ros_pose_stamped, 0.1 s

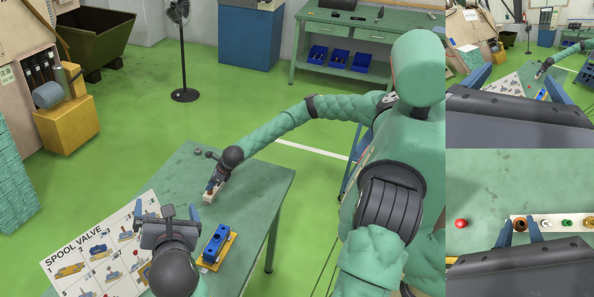R 723 -116 78, 47 9 -88, 19 -98 0, 30. L 533 458 567, 59 -78 -19, -80 -54 -27, 110. Base. Camera 174 921 1169, 34 -72 -60, -90 -43 1
right_pose: {position: {x: 0.7232, y: -0.1158, z: 0.0778}, orientation: {x: -0.964, y: -0.092, z: -0.247, w: 0.024}}
right_gripper: {position: 0.0302}
left_pose: {position: {x: 0.5331, y: 0.4577, z: 0.5671}, orientation: {x: 0.636, y: -0.436, z: 0.605, w: 0.201}}
left_gripper: {position: 0.1100}
base: {forward: 0.0000, left: 0.0000, turn_left: 0.000}

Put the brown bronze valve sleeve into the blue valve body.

right_pose: {position: {x: 0.7232, y: -0.1159, z: 0.0814}, orientation: {x: -0.964, y: -0.092, z: -0.249, w: 0.024}}
right_gripper: {position: 0.0269}
left_pose: {position: {x: 0.5329, y: 0.4576, z: 0.5672}, orientation: {x: 0.636, y: -0.436, z: 0.605, w: 0.201}}
